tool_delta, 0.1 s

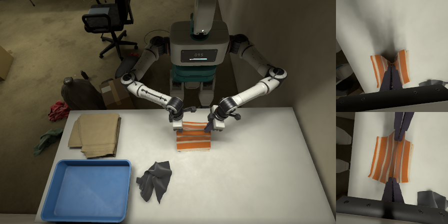R 22 950 396, 10 99 -7, -3 -7 -100, 2. L 176 949 392, -24 97 -6, -2 -7 -100, 3. Base. Camera 1869, -5 88 48, 100 5 0

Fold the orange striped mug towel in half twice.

R502506481496500500498 L495505481496500502497 B500500500
